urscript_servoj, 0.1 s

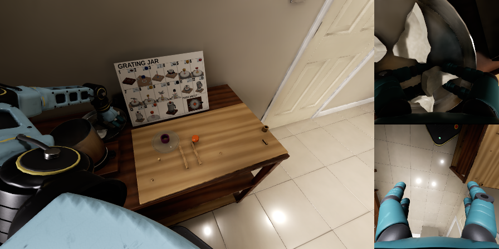R joints 156 59 -117 99 -52 116 160, 365 -297 441, 0 0 -100, 48 88 0, 112, tips 19 -66 131, 19 66 131, -19 66 131, -19 -66 131. L joints 53 94 -84 80 -81 60 -89, 325 616 -2, 0 0 -100, 32 -95 0, 18, tips 19 17 109, 19 -17 109, -19 -17 109, -19 18 109. Torso joints 661. Base. Head 33 49. Camera 118 44 578, 55 36 -75, 54 -84 0
servoj([2.7257, 1.0260, -2.0345, 1.7320, -0.9158, 2.0196, 2.7927]) # right
rq_move(0) # right
set_thumb([0.019, -0.066, 0.131]) # right
set_index([0.019, 0.066, 0.131]) # right
set_middle([-0.019, 0.066, 0.131]) # right
set_ring([-0.019, -0.066, 0.131]) # right
servoj([0.9274, 1.6452, -1.4698, 1.3890, -1.4134, 1.0488, -1.5455]) # left
rq_move(215) # left
set_thumb([0.019, 0.017, 0.109]) # left
set_index([0.019, -0.017, 0.109]) # left
set_middle([-0.019, -0.017, 0.109]) # left
set_ring([-0.019, 0.018, 0.109]) # left
set_torso([0.661])
set_base([0.000, 0.000, 0.0000])
set_head([0.5728, 0.8506])

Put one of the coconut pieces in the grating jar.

servoj([0.9248, 1.6411, -1.4723, 1.3841, -1.4119, 1.0440, -1.5472]) # left
rq_move(232) # left
set_thumb([0.019, 0.013, 0.109]) # left
set_index([0.019, -0.012, 0.109]) # left
set_middle([-0.019, -0.012, 0.109]) # left
set_ring([-0.019, 0.013, 0.109]) # left
set_base([0.000, 0.000, -0.0003])
